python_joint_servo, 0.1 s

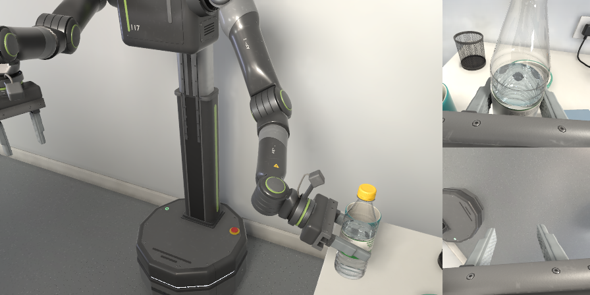R joints 77 -10 31 8 -103 136, 677 26 287, 0 0 -100, 94 -34 0, 57. L joints 24 35 48 -41 -74 97, 497 721 129, -7 95 -31, 100 7 0, 56. Torso joints 820. Camera 1107 704 673, -77 -38 -51, -43 90 -1
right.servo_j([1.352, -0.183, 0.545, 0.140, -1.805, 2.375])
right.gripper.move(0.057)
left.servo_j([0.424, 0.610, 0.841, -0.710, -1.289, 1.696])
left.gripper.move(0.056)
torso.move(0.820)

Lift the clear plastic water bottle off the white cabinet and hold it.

right.servo_j([1.350, -0.183, 0.550, 0.139, -1.808, 2.375])
left.servo_j([0.423, 0.611, 0.845, -0.710, -1.290, 1.695])
left.gripper.move(0.052)
